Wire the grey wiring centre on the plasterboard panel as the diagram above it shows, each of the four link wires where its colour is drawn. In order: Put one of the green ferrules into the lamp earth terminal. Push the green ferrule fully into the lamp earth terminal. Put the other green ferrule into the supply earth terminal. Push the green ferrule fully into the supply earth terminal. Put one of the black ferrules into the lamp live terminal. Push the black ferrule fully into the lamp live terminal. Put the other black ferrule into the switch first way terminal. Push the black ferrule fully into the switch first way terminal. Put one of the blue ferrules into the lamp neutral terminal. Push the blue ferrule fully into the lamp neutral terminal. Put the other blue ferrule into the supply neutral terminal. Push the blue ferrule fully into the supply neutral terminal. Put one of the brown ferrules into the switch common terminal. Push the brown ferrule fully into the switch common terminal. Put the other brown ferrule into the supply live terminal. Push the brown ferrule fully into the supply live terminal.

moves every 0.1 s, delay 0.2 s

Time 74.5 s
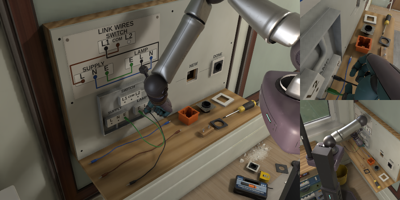C534 R503663467455587521576526559008t517530606i518564608m506543575r490540566l479539560e550543470

R498507468505478500500
R494511470505477500500
R493512471505476501500
R493512471504476501500
R493512472504476501500
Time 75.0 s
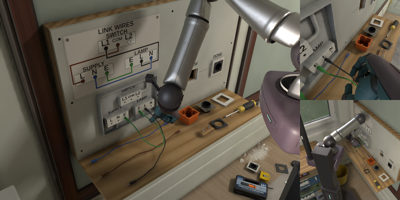C534 R505663454451586514560522577008t517530606i518564608m506543575r490540566l479539560e544544466

R492512472505476500500
R493512472505476500500
R492512471505476500500
R492512472505476501500e484515485
R492512472505476501500e485515485
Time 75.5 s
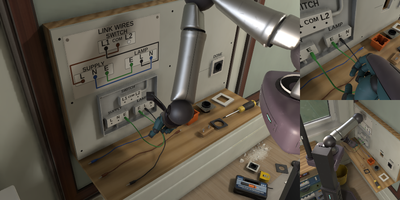C534 R501669442448585502530517594008t517530606i518564608m506543575r490540566l479539560e536549459

R492512472505476501500e485513484
R492512472505476500500e486513483
R492512472505476500500
R492512472505476500500
R492512472505476501500
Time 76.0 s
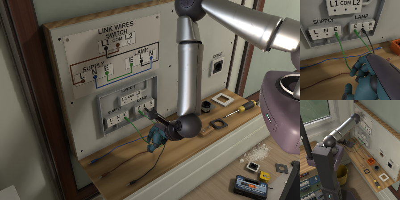C534 R497674430449585490495509599008t517530606i518564608m506543575r490540566l479539560e529554452

R491511472505476501500
R492511473504477501500
R493509476504480500500
R496506484503486500500
R498503492
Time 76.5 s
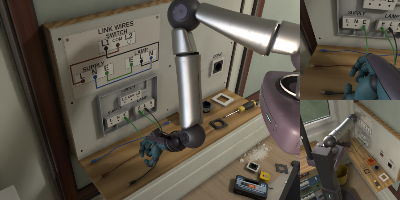C534 R493680416454586478459502591008t517530606i518564608m506543575r490540566l479539560e523559443

hold
R501500500
hold
hold
R496506497500499500500
R490515494500497500500
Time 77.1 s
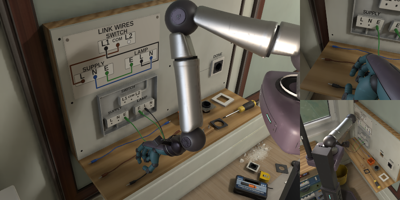C534 R492681413457587475450500587008t517530606i518564608m506543575r490540566l479539560e522560441

R483525491500494500500
R479531489500493500500
R482531490500494500500
R488528493500496500500
R494523496
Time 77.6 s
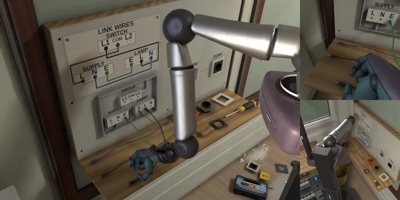C534 R485691409459587472445500583008t517530606i518564608m506543575r490540566l479539560e520568438

R497518498
R499512499
hold
hold
hold
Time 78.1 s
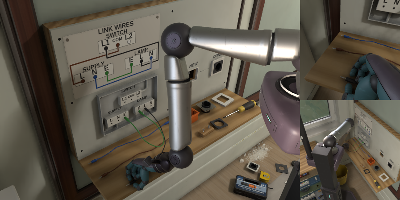C534 R483698408459587472443500582008t518530606i518564608m506543575r490540566l479539560e520575436

Rt500505500i500495500
hold
hold
Ri500495500
hold
Rt499501501i500496501
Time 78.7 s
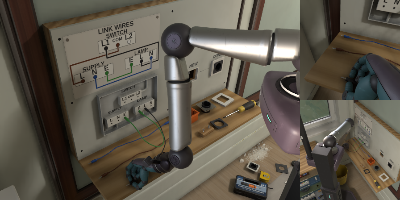C534 R483698408459587472443500582002t518534606i518560607m506543575r490540566l479539560e520575436

Rt499499500i500500501
Rt500503498i501496498m500500498r500500499l500500499
Rt501509494i502491494m501500497r500500497l501500497
Rt502514492i503487491m501500497
R501499500i502488493m500500497r500500497l501501497
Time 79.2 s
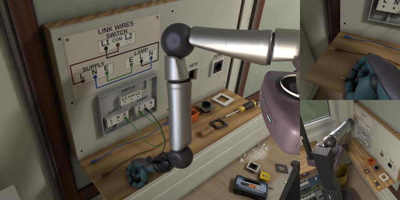C534 R483698408459587472443500582000t518535606i519557608m506543574r490540566l479539559e520575436

R501492500t501514493i503487493m500500497r500500497l501500497
R501483500m500500497l500500498
R501477500t501509496i502490495m500500497r500500497l500500498
R501477500t500505498i501494497m500500497r500500497l500500498
R501484500m500500497l500501498
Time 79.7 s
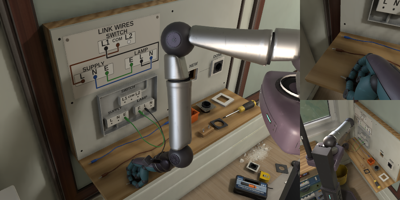C534 R483696408459587472443500582000t518537605i519555607m507543569r490540561l479539555e520573436

Rm500500497r500501497l500501498
Rt501505497
hold
Rm500501499r499501499l500501499
hold
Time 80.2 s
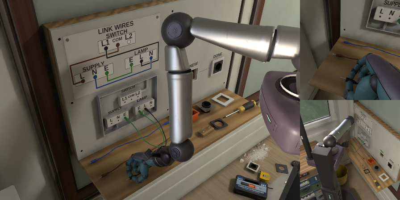C534 R483691408459587472443500582000t518536606i519556608m507543564r491541557l479540552e520567436

hold
R503490500499507501500m500501499r500502499
R506481499499514501500
R508474498500520501500e499488496
R509472498500523500500e499488495
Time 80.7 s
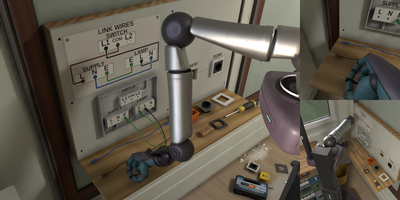C534 R484688408457586474449500586000t518536606i519555607m507545563r490543556l478542551e520566436

R509471500500524500500t500506497e500488497
R508471503500525500500t501508496i502493495e501488500
R508472507500524500500t501509495i502491494e502487502
R507473511500524500500t501511494i502490493
R505473516501524500500t501512493i502488492
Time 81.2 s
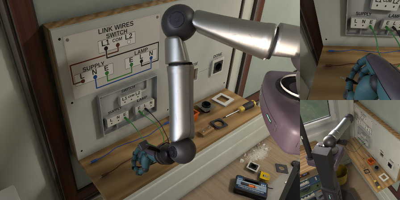C534 R486677409451586488477500597000t518536606i519555607m507545563r490543556l478542551e520562436

R504474520501525500500t501514492i502487491
R503475524500525500500t501512494i502488493
R503476526500524501500t501508496i501492495
R502476528500524501500t501505498i500495497
R502476528500524500500
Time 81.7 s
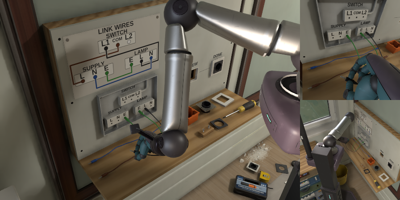C534 R488666418450586508516500599000t518537606i519555607m507545563r490543556l478542551e522555439

R501476529500525500500
R502476529500525500500e510491515
R502476529500524501500e511493517
R502476529500524500500
R501476529500524500500
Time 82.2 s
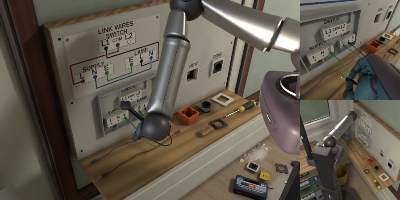C534 R488657429455586524546500589000t518536606i519555607m507545563r490543556l478542551e526550444

R500477529500524500500
R497482533500523501500
R492489536501521501500
R489500533501514500500
R488508527500508500500
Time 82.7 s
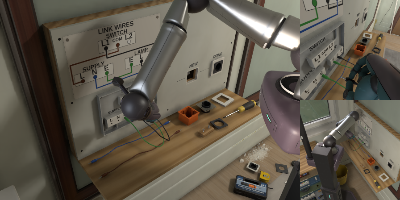C534 R488648442465586538574500568000t518536606i519555607m507545563r490543556l478542551e530547450

R491509516500503500500
R496505508
hold
hold
hold
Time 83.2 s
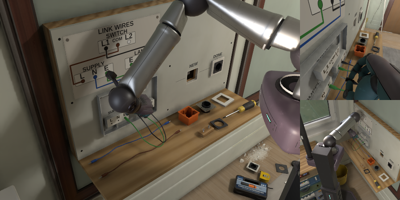C534 R484650451469586541580500560000t518536606i519555607m507545563r490543556l478542551e531550452

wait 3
R497500506499500499500
R493501512497499498500
R490502516497499498500
R491502517497499498500
R493501513
R495500509499500499500
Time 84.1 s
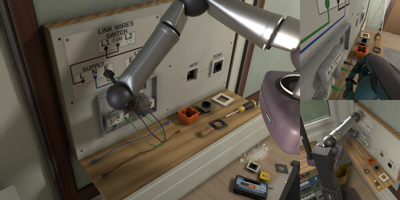C534 R482651455470587539579500561000t518536606i519555607m507545563r490543556l478542551e531550454

R496499506
R497499504499500500500
R498498503499500499500
R499497502498500499500
R499496501497500498500
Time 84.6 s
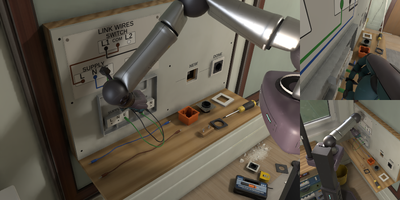C534 R480651458472588537579500561000t518536606i519555607m507545563r490543556l478542551e532551454

R499496501497500498500
R499496501497500498500
R500496501
R500497501499500499500t501506497i501494496
Rt501508496i501492495
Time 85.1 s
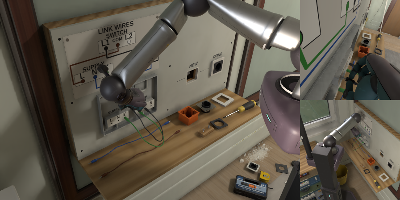C534 R479650459474590534579500561000t518536606i519556607m507545563r490543556l478542551e532551455

Rt501509495i502491494
Rt501511494i502489493
Rt502512494i503488493
Rt502513493i502486491
Ri500485490
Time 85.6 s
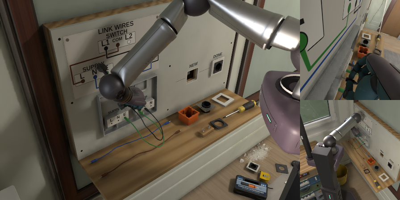C534 R479649459475591533579500561000t518537605i520556608m507545563r490543556l478542551e532550455

Rt503516491i504484489
Rt504523485i506478483
Rt504526482i506476480
R500499501t504523484i506478482
R500499503t504519488i505480485m500501498r500501499l500501499
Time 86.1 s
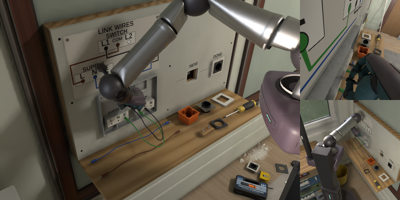C534 R479649459475591533579500561000t518537606i519556608m507545563r490543556l478542551e532550455

R499498504t503515491i504484488
R498498505t503517489i504481486m500500499
R497498506t504520486i505479483m500500501
R496498506t505523484i506477481r500499501l500500501
R496498506t505525481i506475478m500500501
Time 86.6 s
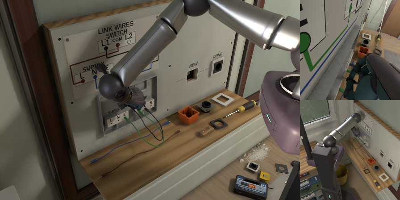C534 R478649459475591533579500561000t517538606i519556608m507546561r490544555l478542550e532551455

R497498506t505526480i507474477
hold
hold
R498498504
hold
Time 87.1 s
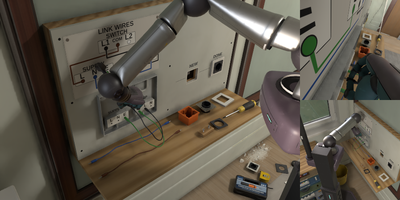C534 R478649460475591533579500561000t517538606i518556609m507545562r490543556l478542551e532551455

hold
R500498502t504517489i504482487
R503498499t501503498i501496498
R506499494501500501500t500498500i500502500
R510500490501501502500t500496500i500504500
R512502487t499496500i499505500
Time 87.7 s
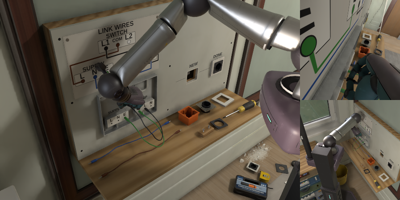C534 R478649460474591534579500561000t517537606i519557609m507545562r490543556l478542551e532550455

R512502487501500501500
Rt500499500m500499502r500499502l500499501
R505501496i500500499m500499506r500498504l501497503
Rr500497505l501498506
Rm500500506r500499506l501499503
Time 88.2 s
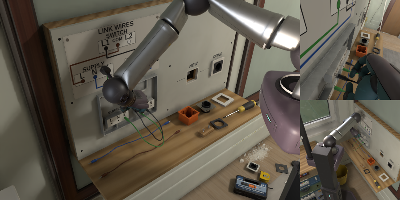C534 R481650456473590535580500560004t517534606i518561609m507544565r490542558l478541552e532550455

Rm500500506r500499504l500500502
Rm500499505r500500504l500500502
hold
Rt501504500i501495500m500500502r500500502l501499503
hold
